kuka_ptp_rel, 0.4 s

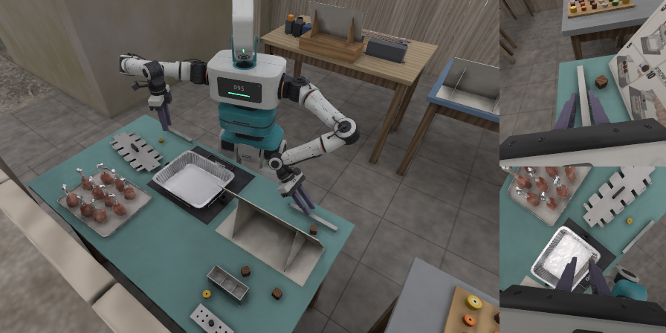R joints 113 65 -86 123 -67 105 138, 340 -271 299, 0 0 -100, -97 -22 0, 30. L joints 85 52 -122 120 -136 100 -30, 397 405 49, 22 67 -71, 95 -31 0, 29. Torso joints 387. Base. Camera 1227 423 1091, -67 -24 -70, -32 95 -1

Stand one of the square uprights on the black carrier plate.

L: PTP_REL {A1 -1.54, A2 0.62, A3 -1.10, A4 -3.04, A5 -2.22, A6 -3.27, A7 -0.99}
